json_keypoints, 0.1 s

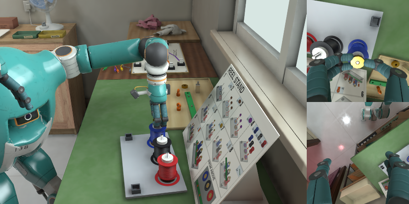R 379 -223 280, 0 0 -100, 0 100 0, 126, tips 0 -75 146, 12 74 147, -12 74 147. L 529 205 89, 0 0 -100, -72 70 0, 20, tips 0 20 129, 12 -17 130, -12 -17 131. Base. Camera 1009 -551 628, -49 74 -46, 84 54 -2
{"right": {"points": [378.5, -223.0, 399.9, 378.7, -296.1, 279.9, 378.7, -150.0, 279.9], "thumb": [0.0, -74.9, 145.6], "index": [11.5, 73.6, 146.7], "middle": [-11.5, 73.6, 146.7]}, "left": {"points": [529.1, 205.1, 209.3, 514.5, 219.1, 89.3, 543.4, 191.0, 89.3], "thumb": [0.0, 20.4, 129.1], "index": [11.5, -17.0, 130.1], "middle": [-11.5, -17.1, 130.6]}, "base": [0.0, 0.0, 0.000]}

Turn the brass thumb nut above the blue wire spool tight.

{"right": {"points": [378.5, -222.7, 400.0, 378.7, -295.8, 280.0, 378.6, -149.7, 280.0]}, "left": {"points": [529.1, 205.1, 209.3, 518.9, 213.8, 89.3, 538.9, 196.3, 89.3], "thumb": [0.0, 21.4, 129.1], "index": [11.5, -15.9, 130.1], "middle": [-11.5, -16.1, 130.6]}, "base": [-0.1, 0.1, 0.000]}
